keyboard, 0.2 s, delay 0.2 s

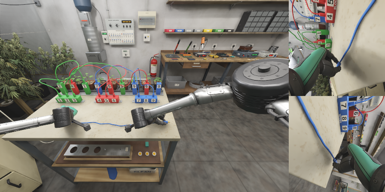R 108 421 348, 71 71 1, -1 0 100, 0, tips 15 37 124, 16 59 126, 7 43 68, -9 40 60, -21 40 54. L -436 423 351, -71 71 -1, 2 0 -100, 0, tips 15 -37 124, 16 -59 126, 7 -44 68, -9 -40 61, -21 -40 54. Base. Head 0 28. Camera 450, 0 58 81, 100 0 0

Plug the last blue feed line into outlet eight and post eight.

R> middle 0 0 -3 little 0 1 -1 L> middle 0 0 -3 ring 1 -1 -2 little 0 -1 -1
